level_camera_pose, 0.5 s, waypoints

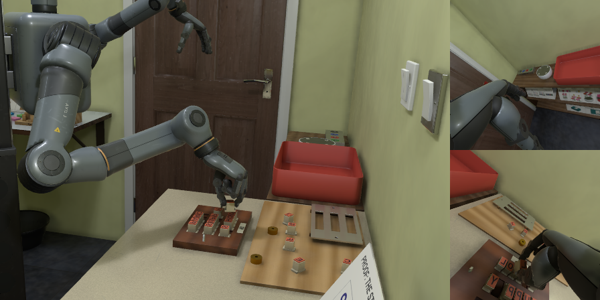R 35 427 1088, 1 100 0, 97 -1 -26, 5, tips 15 31 123, 25 60 125, 6 44 64, -13 42 57. L -105 92 1685, 0 100 0, -83 0 -55, 96, tips 17 13 122, 29 -106 123, 6 -107 125, -18 -107 121. Camera 506, 1 26 97, 100 -5 0
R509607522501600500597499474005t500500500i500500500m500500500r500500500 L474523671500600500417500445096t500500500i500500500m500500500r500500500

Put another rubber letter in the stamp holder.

R500609527500600499587499450000t505515495i499486495r500501499 L474523671500600500416500445096
